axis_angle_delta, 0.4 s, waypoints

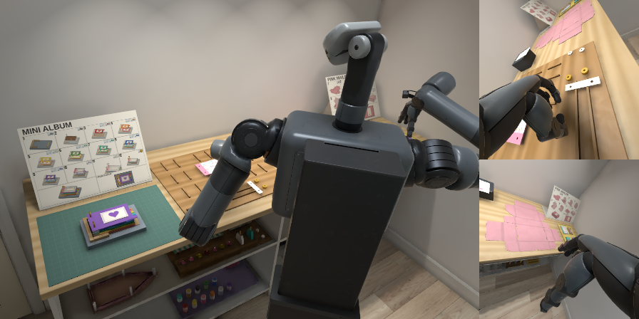R 538 -282 338, 0 0 -100, 100 0 0, 96, tips 17 -13 122, 29 106 123, 6 107 125, -18 107 121. L 412 318 42, -1 0 -100, -96 27 1, 12, tips 17 -27 108, 26 -66 109, 6 -44 75, -13 -40 67. Base. Camera -700 115 847, 84 15 -52, 21 -97 7

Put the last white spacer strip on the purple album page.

right position: 0.0 0.0 0.0
left position: 4.7 -5.0 -0.6; rotation: -0.02 -0.02 -1.00 16.1; gripper: 1.2; index: 0.0 0.0 0.0; middle: 0.0 0.0 0.0; ring: 0.0 0.1 -0.1
base: 0.0 0.0 0.0
